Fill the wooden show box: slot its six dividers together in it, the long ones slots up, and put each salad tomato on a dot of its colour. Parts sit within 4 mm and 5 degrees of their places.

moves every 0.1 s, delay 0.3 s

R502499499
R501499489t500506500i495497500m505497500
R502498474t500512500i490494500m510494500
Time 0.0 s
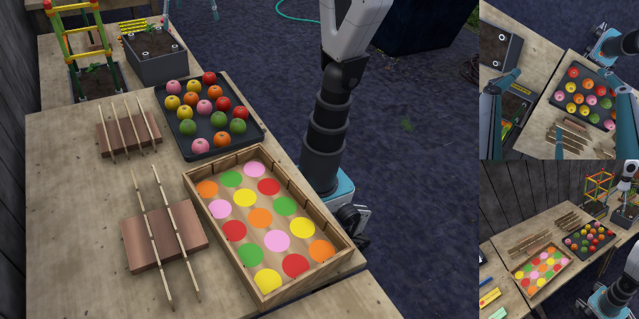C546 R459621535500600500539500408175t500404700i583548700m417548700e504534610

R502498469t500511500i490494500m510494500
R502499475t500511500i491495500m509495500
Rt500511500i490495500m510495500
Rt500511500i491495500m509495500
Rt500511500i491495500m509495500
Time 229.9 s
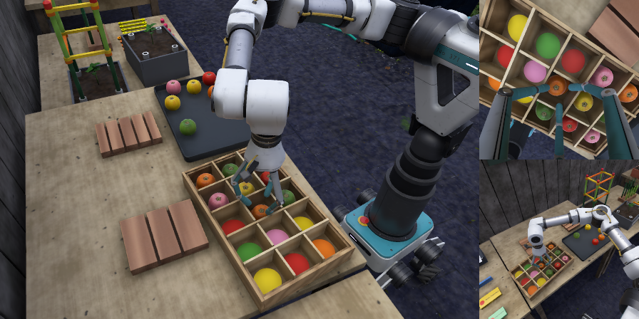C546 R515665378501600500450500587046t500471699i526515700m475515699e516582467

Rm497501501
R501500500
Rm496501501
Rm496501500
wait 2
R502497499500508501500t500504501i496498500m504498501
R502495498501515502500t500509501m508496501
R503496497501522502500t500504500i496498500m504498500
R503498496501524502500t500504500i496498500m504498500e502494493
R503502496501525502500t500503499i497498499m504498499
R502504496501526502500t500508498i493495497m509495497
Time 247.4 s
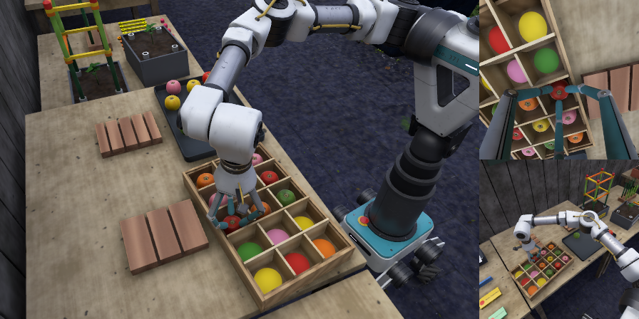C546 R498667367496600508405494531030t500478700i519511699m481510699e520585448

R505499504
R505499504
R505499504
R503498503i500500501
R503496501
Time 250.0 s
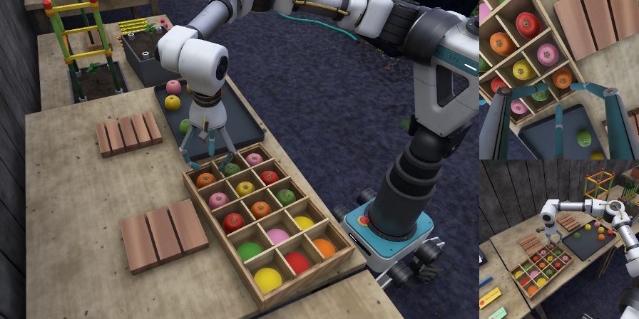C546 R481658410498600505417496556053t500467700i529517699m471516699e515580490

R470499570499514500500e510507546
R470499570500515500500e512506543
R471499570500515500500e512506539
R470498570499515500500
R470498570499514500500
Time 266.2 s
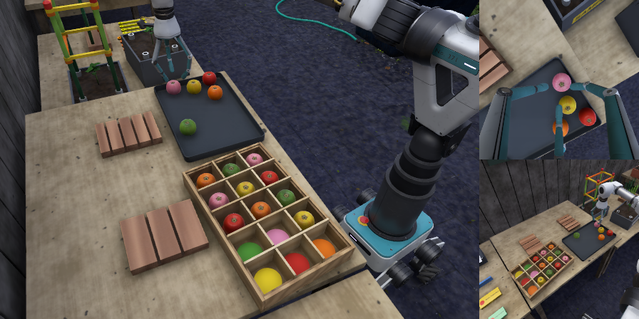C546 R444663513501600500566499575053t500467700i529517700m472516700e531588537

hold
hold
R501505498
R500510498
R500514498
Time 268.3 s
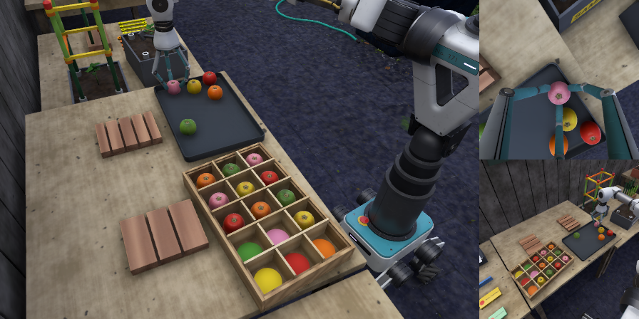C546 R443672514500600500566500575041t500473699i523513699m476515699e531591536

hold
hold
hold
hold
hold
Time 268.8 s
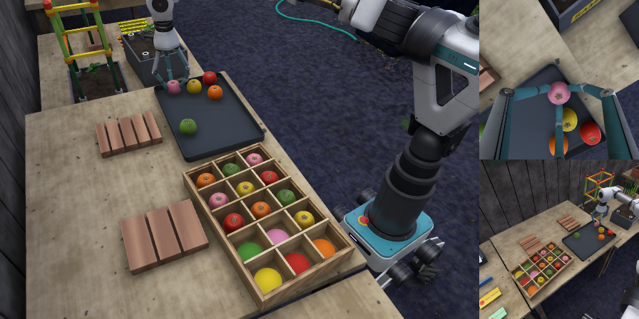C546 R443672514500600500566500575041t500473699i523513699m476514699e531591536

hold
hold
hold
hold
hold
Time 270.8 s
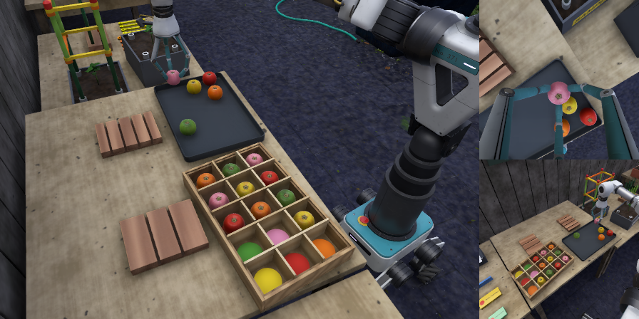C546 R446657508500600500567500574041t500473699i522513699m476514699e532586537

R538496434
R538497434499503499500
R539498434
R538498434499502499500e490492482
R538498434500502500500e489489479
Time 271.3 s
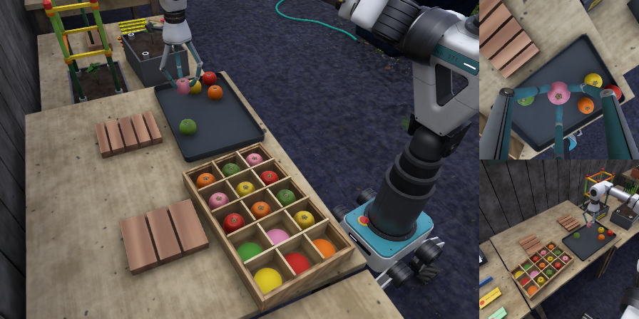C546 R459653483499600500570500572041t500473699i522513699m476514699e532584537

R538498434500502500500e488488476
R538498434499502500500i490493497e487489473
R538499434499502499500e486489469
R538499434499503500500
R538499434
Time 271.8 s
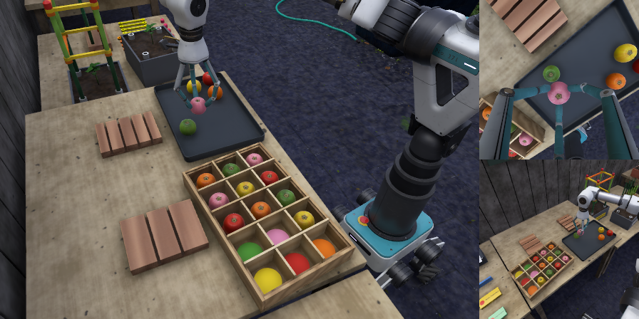C546 R473653457500600500572500570041t500473699i523513699m476514699e528579528

R538498434500503500500
R538498435
R538498434500502499500e488488453
R538498434499502500500
R538498434499502500500
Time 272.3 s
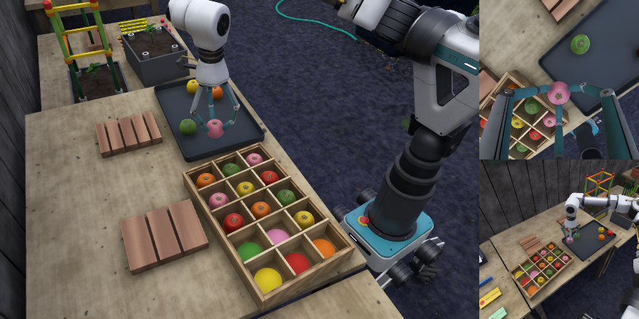C546 R487653431500600501574500567041t500473699i523513699m476514699e522575513

R538498435499502500500
R538499435499503500500
R537499434e497494442
R537499434500503500500e500494439
R538498434e503494439
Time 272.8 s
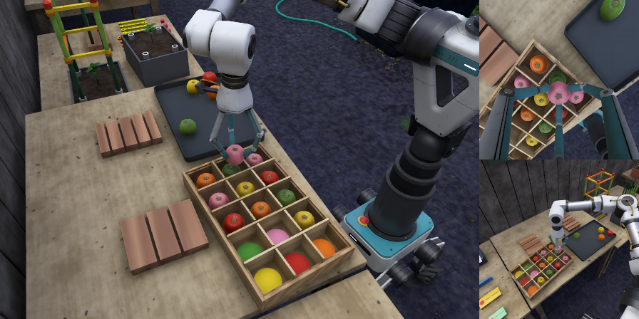C546 R501653405500600500576500565041t500473699i523513699m476514699e518570492

R538499434500503500500e505497438
R538500435e508499438
R537501437499502500500
R534506443499502500500
R528513452
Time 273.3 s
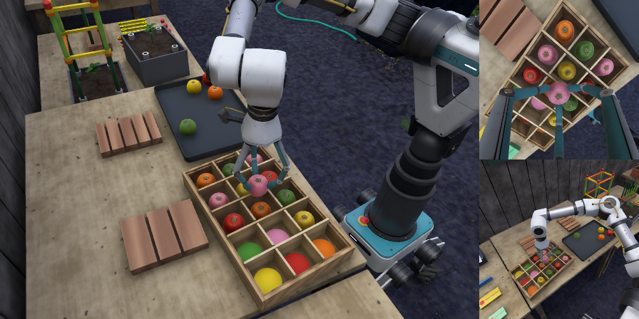C546 R515653379500600501578500562041t500473699i523513699m476514699e520568467

R519523468
R511529482
R505528493
R502522498
R502513500i490495497m513491496
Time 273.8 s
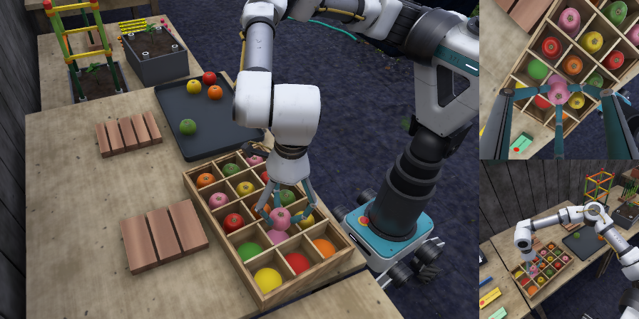C546 R525660362500600500579500561041t500473699i523513699m476514699e523571450

R502506500
R501502500
Rt500506499i493496498m509493497
R501500500t500502500i498499500m503498500
Rt500499500i501500500m499500500
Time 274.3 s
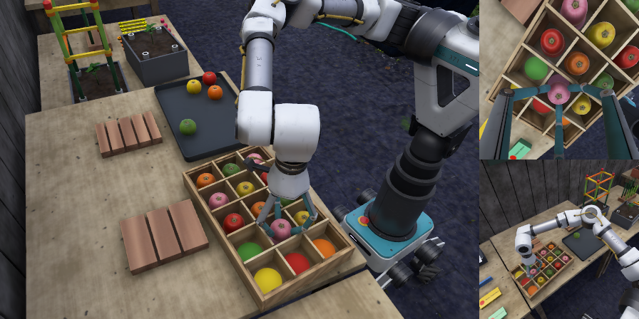C546 R525666361500600500579500561041t500473699i523513699m476514699e522574449

R502497500t500499500i501501500m499501500
R502495500t500496500i504502500m497502500
Ri504502500
Ri503502500
Ri503501500m498501500
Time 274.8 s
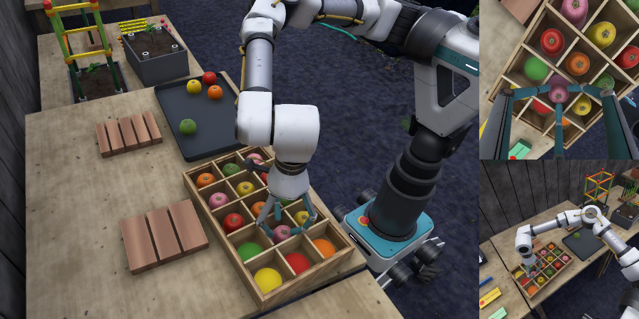C546 R525666362500600500579500561044t500471699i524514699m475514699e522574449

Ri503502500
hold
Ri504502501m497501500
Rt500502500i500499501m502499500
R502498498501497500500t500508500i494496501m507495500
R502498498502495500500t500511500i491494500m509494500
R503499497503492499500t500502500i496498499m503498499
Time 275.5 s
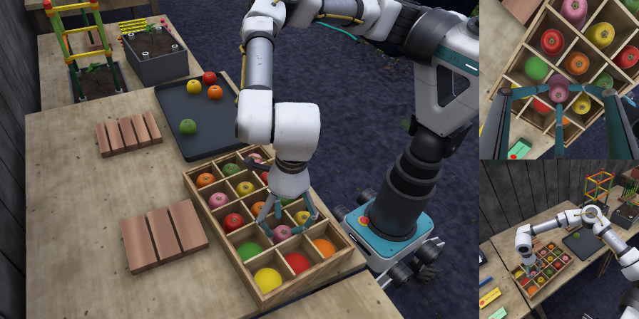C546 R525665361500600500579500561048t500469699i526515699m474516699e522574449

R504500497503492499500t500506499i491495498m508495498
R504501497503491499500t500499500i501500500m499501500
R503501496503491499500t500504500i497498500m503498500
R504501497503491499500t500501501i501501502m499501502
R504501497503491499500t500502500i497499500m502499500
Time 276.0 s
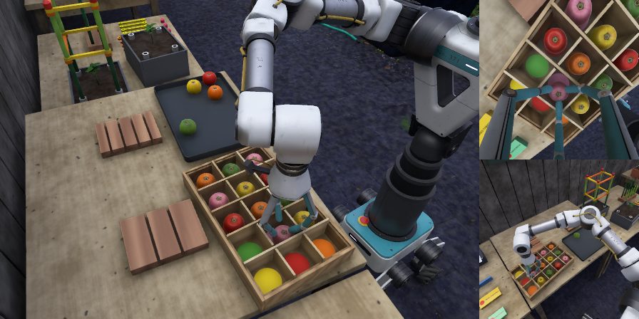C546 R526665361501600503574497567024t500480699i515509698m484509698e523575446

R503501497503491499500t500506498i491495497m508495497
R503501497503492499500t500500501i501500500m499500500
R503502497t500498501
R502503498501497500500
R500502500m499501501
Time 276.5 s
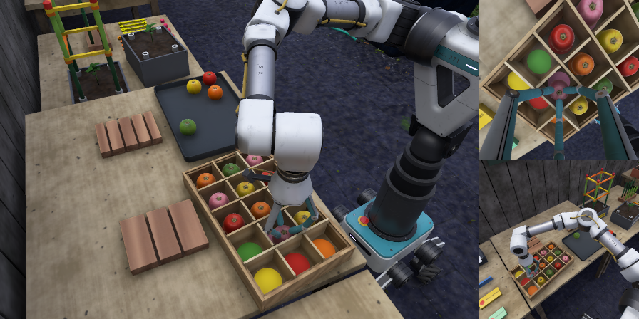C546 R527666360502600507566493575014t500485698i510506697m489506697e524576443

R497501502i501501500
R496500502
R495499502
R495499502
R495499502
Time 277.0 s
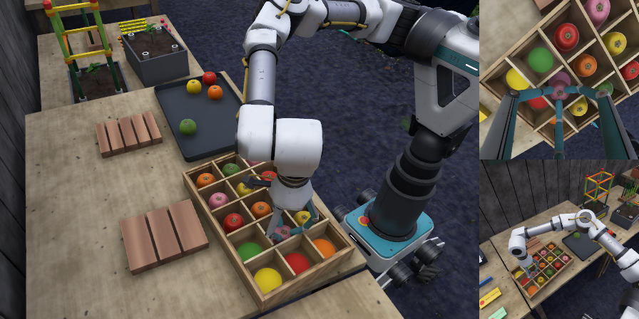C546 R526667360502600508563492578025t500481699i516509699m483509700e524577442

R495499502
R496499502
R498498501
R500497501
R501494500
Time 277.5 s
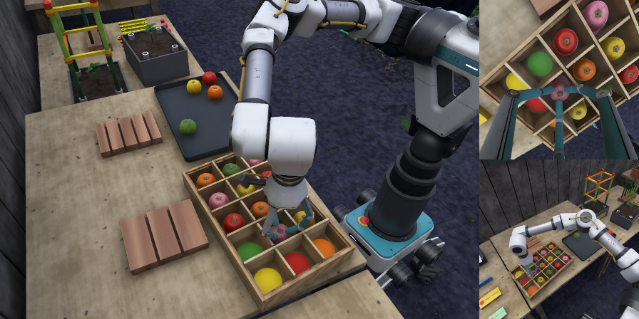C546 R524667361502600508563492578025t500481699i517510699m483510700e524578443

R501492500
hold
hold
hold
hold
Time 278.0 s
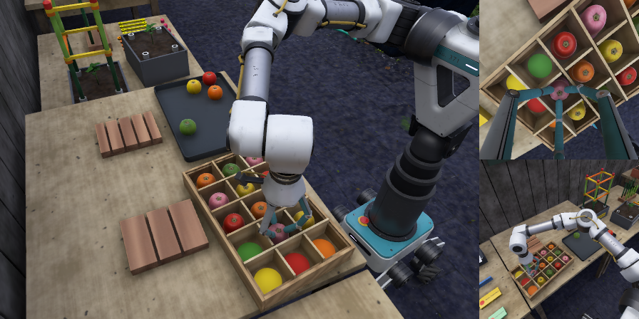C546 R523665361502600508563492578025t500481699i517510699m484509700e524577443

R500491502t500496500i503502500m497502500
R498483506500499500500t500491500i508504500m492505500
R489480520499496500500t500487500i511507500m488507500e494489521
R480482535499493500500e489490536
R470488549499491500500e485493548
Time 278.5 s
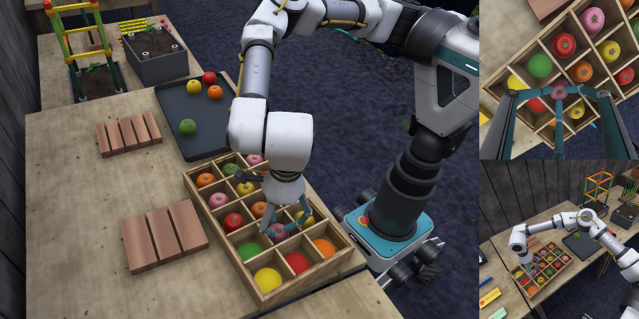C546 R523663361502600508562492578034t500476700i520512699m480512700e524576444

R465492557499490500500e484498557
R463496560499489500500i501500500e486500561
R463498562499489500500e488503562
R463499562499488500500e491504560
R463499562499488500500e494506561
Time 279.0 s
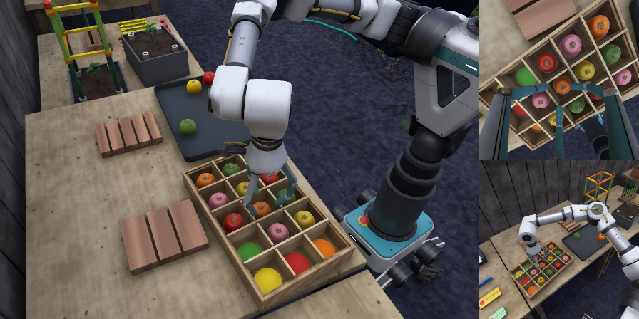C546 R512659379501600507553494584054t500467700i528517699m471517700e519572462

R463499562499488500500e497507560
R463498562499489500500e499509557
R462498562499489500500e502508555
R462499562499489500500
R462499562499488500500
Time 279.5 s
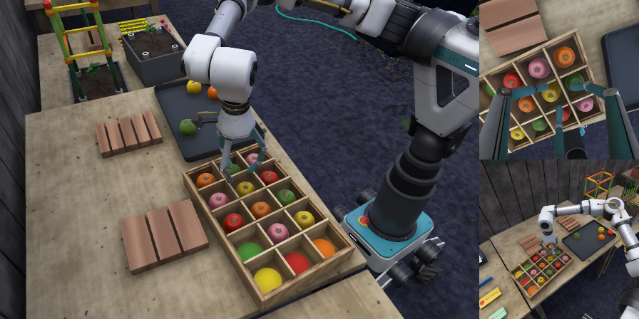C546 R497658403501600504539496592054t500467700i529517699m471517700e517574487

R463499562499488500500
R463499563499488500500
R462499563499489500500
R462499562499489500500e510510537
R462499562499489501500
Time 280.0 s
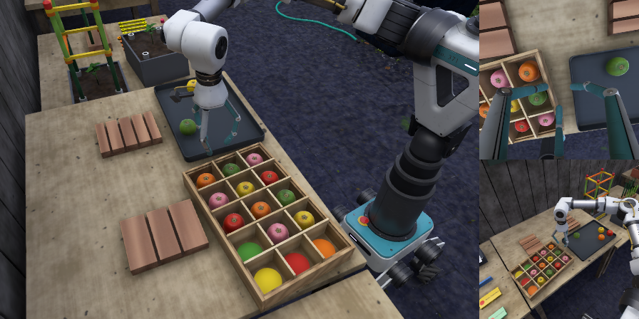C546 R481658428500600502524498597054t500467700i529517699m471517700e519578507

R465501559499489501500
R468503554499490501500
R475511542500491500500
R483517529500493500500
R491519516
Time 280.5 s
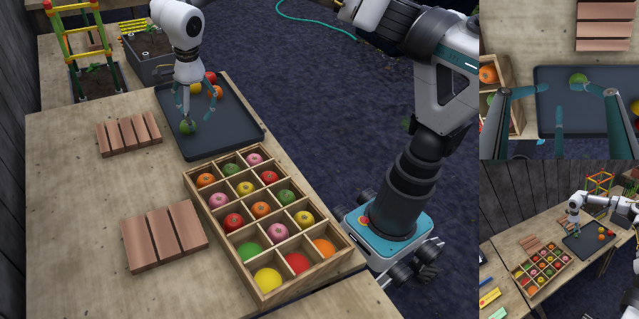C546 R466659452500600500509500600054t500467700i529517699m471517700e523582521

R497517507500498501500
R500511503
hold
hold
hold
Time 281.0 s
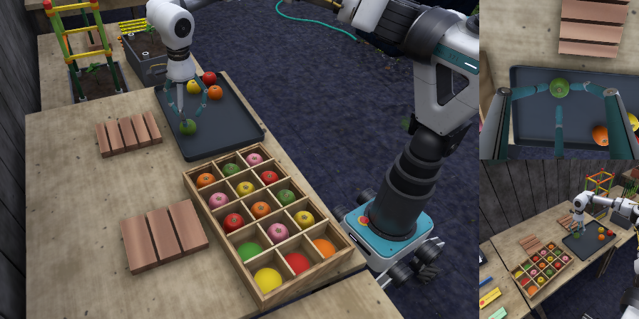C546 R462666459500600500503500600054t500467700i529517699m471517700e524586524

hold
R501504499
R500510499
R500514499
R500514500
R501509500
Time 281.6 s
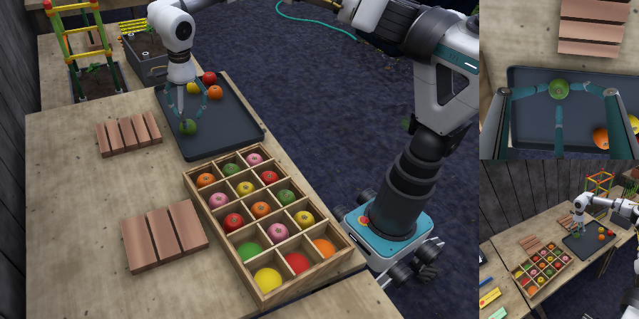C546 R462668459500600500503500600054t500467700i529517699m471517700e524586524

hold
hold
Rt500503500i498499500m503498500
Rt500505500i496498500m505497500
Rt500505500i496497500m505497500
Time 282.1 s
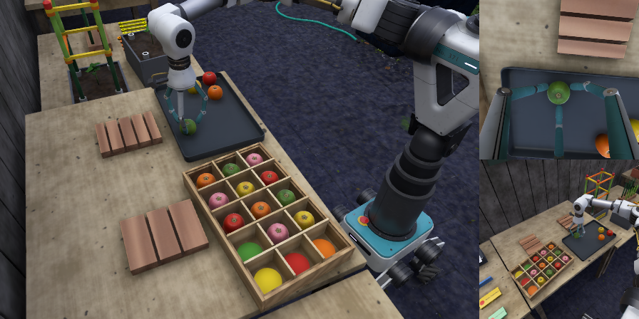C546 R461672459500600500503500600054t500467700i529517699m471517700e524588523

Rt500505500i496497500m505497500
Rt500499500i496498500m500500499
Rt500503499i497498499m504497498
Rt500508498i492496498m510494497
Rt500512497i488493496m514492496
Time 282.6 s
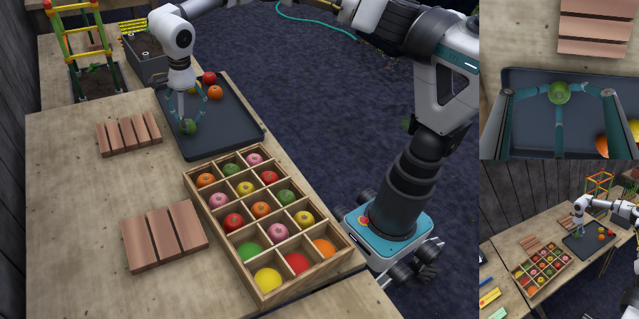C546 R461672459500600500503500600045t500471700i525514700m475515700e524588523

Rm513492497
Rt500510498
Rt500509498
hold
hold
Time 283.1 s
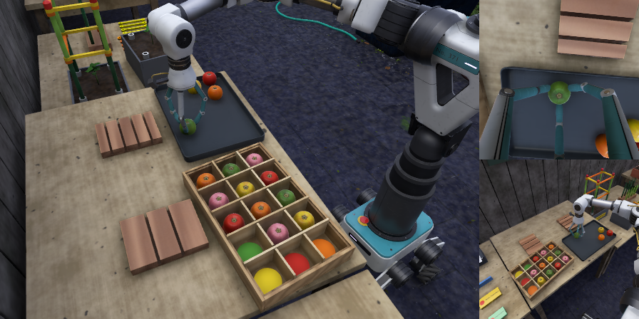C546 R461672459500600500503500600042t500473699i524514699m476514699e524588524

R501489500
R502478499
R504463495500499500500e500488497
R507454488500497500500e499484493
R513454473500494500500e496481485
R519461458500491500500e494482478
R526473444500489500500
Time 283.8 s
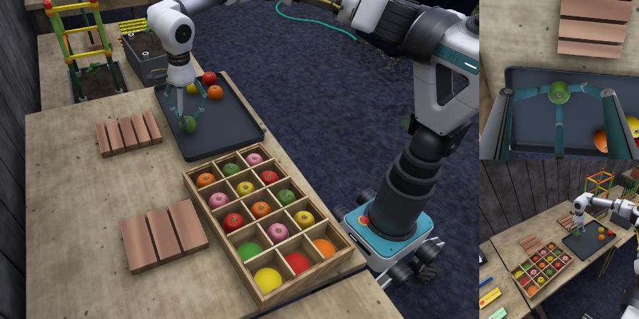C546 R461665459500600500503500600041t500473699i523513699m477514699e524585523

R530485436500489500500m511491497
R532493432500488500500
R532497431500488500500
R532497430500488500500e490493455
R533498430500488500500
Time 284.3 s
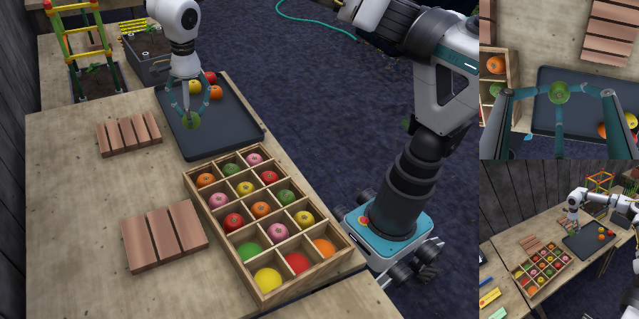C546 R469654441500600500490500600041t500473699i523513699m476514699e521579512

R533499430500488500500
R533499430500488500500
R532499431499488500500
R532498431499488500500e498498444
R533499431499488500500
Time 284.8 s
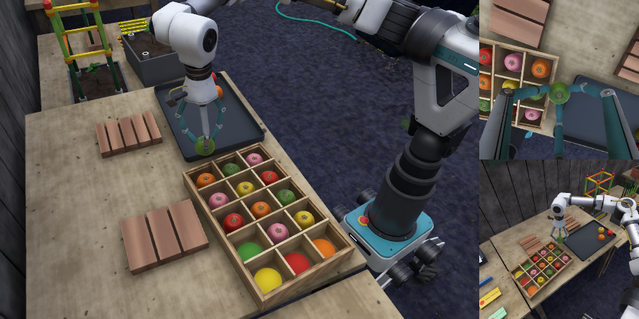C546 R481653413500600500474499597041t500473699i523513699m476514700e517576493

R532498430499488500500
R533498430500488500500
R532498430500488500500
R533500431500488500500
R532502432499488501500
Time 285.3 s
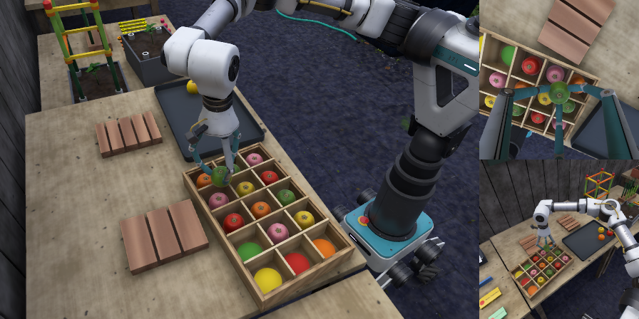C546 R493653386500600500459500591041t500473699i523513699m476514700e517575469

R529507439499489501500
R525513449499490501500i491494498m512490496e516511451
R517523466499492500500
R510530481
R505529492499497500500
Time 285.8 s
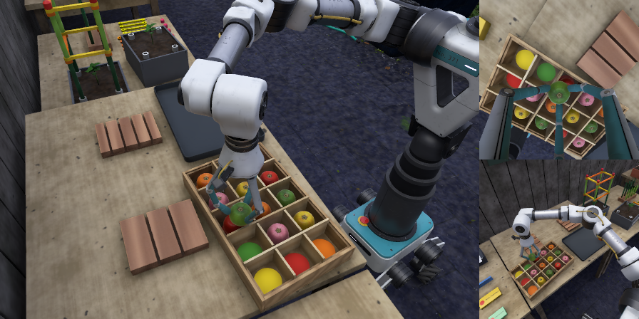C546 R504655359500600500445500583041t500473699i523513699m476514700e522578445

R502523497
R501513499
R502507500
hold
R501501500t500507498i493495498m509493497
